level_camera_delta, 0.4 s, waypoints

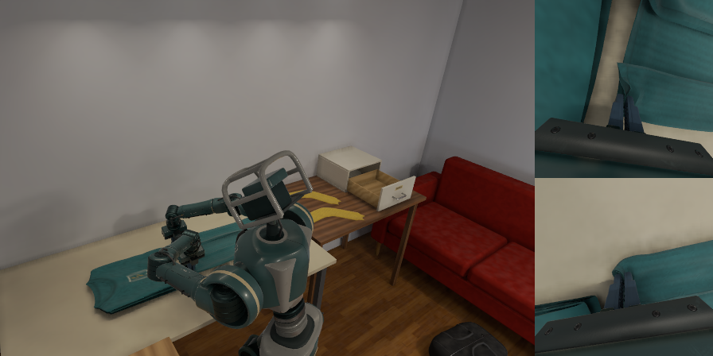R -401 1140 1455, -7 97 22, 84 -6 54, 5. L -290 1139 1279, -7 97 23, 83 -7 55, 5. Base. Camera 1944, 2 46 89, 100 -5 0

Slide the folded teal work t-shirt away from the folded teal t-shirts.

R500466501500500500495 L501466499500500500502 B500500500
